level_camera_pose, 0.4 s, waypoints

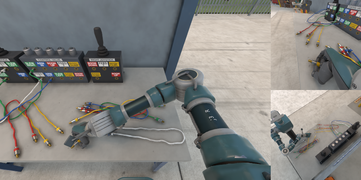R -253 512 144, -28 88 -38, -78 2 62, 1, tips 18 35 105, 18 59 108, 6 43 67, -10 40 60, -21 40 54. Base. Head 0 47. Camera 522, 0 73 68, 100 0 0
R437628286472588462422502562001t500500500i500500500m500500500r500500500l500500500 B500500500 E500500

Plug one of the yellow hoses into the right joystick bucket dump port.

R442615289470588464427503568000t502511495i503486493m500500497r500500497l500500497 B500501500 E498499
